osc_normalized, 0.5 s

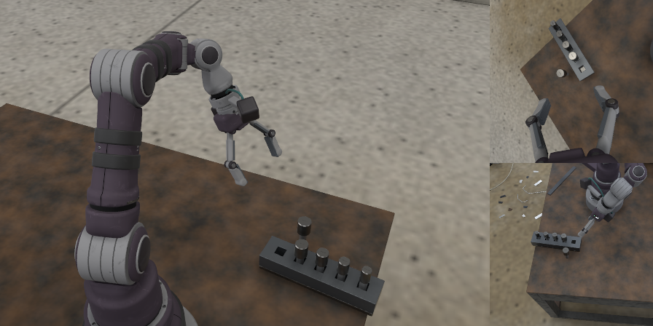R 237 146 790, 31 -32 -90, -91 -39 -17, 66. Camera 10 -378 1275, 28 71 -65, 93 -37 0

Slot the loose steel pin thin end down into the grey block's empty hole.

[0.161, -0.059, -0.228, -0.386, -0.154, 0.325, -0.13]
